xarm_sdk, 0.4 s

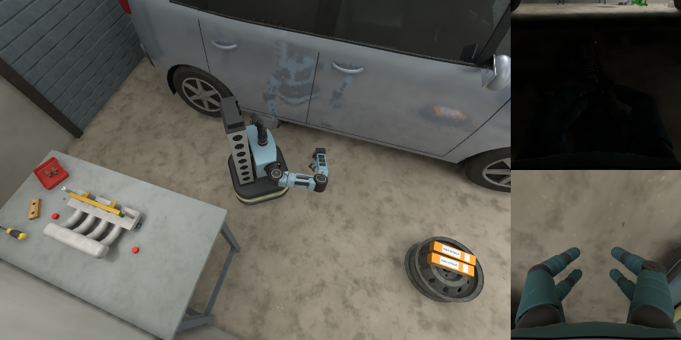R 445 -85 177, 0 0 -100, -94 -34 0, 42, tips 18 -29 131, 19 29 131, -19 29 131, -19 -29 131. L 461 613 38, 70 63 -33, 67 -75 0, 2, tips 18 12 127, 19 -7 125, -19 -19 130, -19 21 131. Base. Camera -147 -915 1950, 6 47 -88, 97 -25 -6
right.set_servo_cartesian([445.2, -84.7, 177.4, 179.8, 0.0, -70.2])
right.set_gripper_position(319)
right.move_thumb(18.5, -29.2, 131.2)
right.move_index(18.6, 29.0, 131.2)
right.move_middle(-18.6, 28.9, 131.0)
right.move_ring(-18.6, -29.3, 131.3)
left.set_servo_cartesian([460.6, 613.2, 37.5, -179.6, -71.0, 41.4])
left.set_gripper_position(16)
left.move_thumb(18.5, 11.6, 126.9)
left.move_index(18.6, -6.8, 125.2)
left.move_middle(-18.6, -19.2, 130.0)
left.move_ring(-18.6, 21.2, 131.3)
base.move(0.0, 0.0, 0.0)

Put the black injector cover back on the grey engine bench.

right.set_gripper_position(318)
right.move_index(18.6, 29.2, 131.2)
right.move_middle(-18.6, 29.2, 131.0)
right.move_ring(-18.6, -29.2, 131.3)
left.set_servo_cartesian([465.4, 607.0, 37.4, -179.6, -70.8, 40.2])
left.set_gripper_position(0)
left.move_thumb(18.5, 8.2, 125.6)
left.move_index(18.6, -1.0, 121.9)
left.move_middle(-18.6, 4.0, 119.9)
left.move_ring(-18.6, -4.9, 119.7)
base.move(0.0, -0.1, 0.0)
